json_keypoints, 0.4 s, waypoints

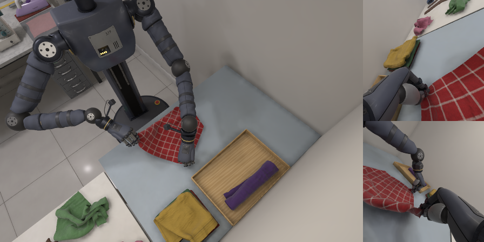R 481 -113 910, 36 22 -90, 77 48 43, 0, tips 13 51 123, 23 53 126, 1 51 127, -13 47 122, -27 49 109. L 673 31 819, 1 -1 -100, -71 70 -2, 0, tips 15 -45 124, 22 -49 125, 2 -49 126, -12 -47 122, -28 -49 109. Base. Camera 987 -93 1835, -44 20 -88, 54 84 -8
{"right": {"points": [437.8, -139.7, 1018.5, 473.7, -117.8, 905.6, 489.0, -108.2, 914.1], "thumb": [13.1, 50.9, 123.1], "index": [22.7, 52.7, 126.4], "middle": [0.9, 51.5, 127.1], "ring": [-12.8, 47.4, 121.6], "little": [-27.2, 48.9, 108.7]}, "left": {"points": [671.2, 32.2, 938.5, 665.6, 37.7, 818.3, 679.8, 23.6, 818.7], "thumb": [14.9, -44.5, 123.6], "index": [22.2, -49.2, 125.3], "middle": [1.8, -48.6, 125.8], "ring": [-12.2, -46.6, 121.9], "little": [-28.0, -49.2, 109.4]}, "base": [0.0, 0.0, 0.000]}

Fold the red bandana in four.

{"right": {"points": [436.9, -140.7, 1028.7, 476.2, -117.0, 917.4, 491.4, -107.7, 926.5], "thumb": [19.7, 83.2, 103.7], "index": [18.2, 27.7, 114.2], "middle": [5.3, 37.7, 119.5], "little": [-27.1, 48.9, 108.7]}, "left": {"points": [671.0, 38.2, 979.6, 667.0, 41.1, 859.3, 682.2, 27.6, 860.2], "thumb": [19.9, -77.4, 105.0], "index": [18.7, -29.0, 115.3], "middle": [5.1, -37.5, 119.7], "ring": [-12.2, -47.4, 122.0], "little": [-27.8, -49.4, 109.4]}}
